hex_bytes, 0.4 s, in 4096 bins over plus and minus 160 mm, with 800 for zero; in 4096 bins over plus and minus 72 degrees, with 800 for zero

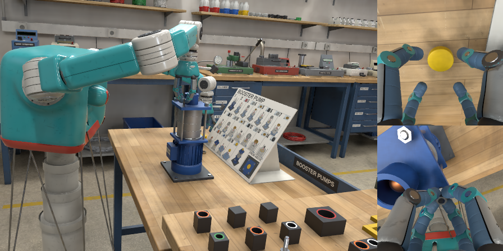R 2 218 1094, -1 100 0, -79 -1 -61, 8, tips 0 -9 123, 12 0 123, 0 13 123, -10 0 123. L 101 443 1540, 0 100 0, 88 0 -48, 60, tips 0 37 123, 37 0 123, 0 -36 123, -36 0 123. Base. Camera 498, 2 27 96, 100 -7 0

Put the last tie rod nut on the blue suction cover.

7F8807869800800800FFF8008008008008008008008008007FF80080D80080080080080080086A800800800800800800800800800800800800800800800
